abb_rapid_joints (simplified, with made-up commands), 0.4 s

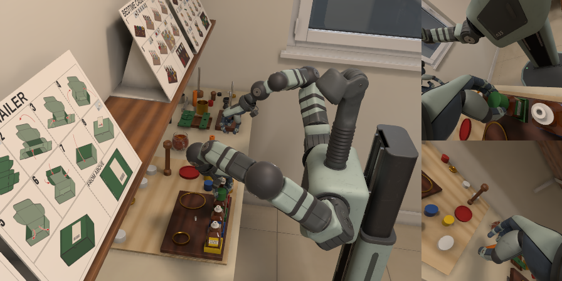R joints 167 57 56 129 82 -15 -18, 401 -277 181, 0 1 -100, 99 -13 0, 15, tips 13 20 104, 13 58 105, 5 37 62, -8 34 55. L joints 137 23 53 99 22 -66 -110, 392 33 123, -1 1 -100, 63 78 0, 26, tips 13 -18 105, 21 -57 106, 5 -56 105, -8 -36 47. Torso joints 534. Base. Camera 321 1165 977, 9 -86 -51, -99 -14 6
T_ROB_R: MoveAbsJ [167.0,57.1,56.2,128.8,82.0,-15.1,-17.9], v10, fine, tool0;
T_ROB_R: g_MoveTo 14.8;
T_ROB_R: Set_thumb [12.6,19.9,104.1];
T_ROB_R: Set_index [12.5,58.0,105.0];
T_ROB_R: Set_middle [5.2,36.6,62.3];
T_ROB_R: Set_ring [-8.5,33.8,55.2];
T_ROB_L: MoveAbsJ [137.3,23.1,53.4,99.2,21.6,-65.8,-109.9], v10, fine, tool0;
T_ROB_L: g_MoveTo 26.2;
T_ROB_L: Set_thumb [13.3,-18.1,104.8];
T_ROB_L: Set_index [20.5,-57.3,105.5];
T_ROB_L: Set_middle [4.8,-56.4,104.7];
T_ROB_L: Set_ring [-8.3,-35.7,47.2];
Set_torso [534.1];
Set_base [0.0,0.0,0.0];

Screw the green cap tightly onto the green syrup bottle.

T_ROB_R: MoveAbsJ [167.0,57.1,56.2,128.7,82.0,-15.1,-17.9], v10, fine, tool0;
T_ROB_R: g_MoveTo 15.1;
T_ROB_R: Set_thumb [12.4,19.6,104.1];
T_ROB_R: Set_index [12.4,57.7,105.0];
T_ROB_R: Set_middle [5.1,36.6,62.5];
T_ROB_R: Set_ring [-8.5,33.8,55.3];
T_ROB_L: MoveAbsJ [138.2,16.3,48.9,93.9,17.9,-75.7,-121.4], v80, fine, tool0;
T_ROB_L: g_MoveTo 27.9;
T_ROB_L: Set_thumb [13.2,-17.0,104.8];
T_ROB_L: Set_index [21.3,-57.5,105.5];
T_ROB_L: Set_middle [4.8,-57.9,105.0];
T_ROB_L: Set_ring [-8.3,-35.3,47.6];
Set_base [0.2,-0.1,0.0];
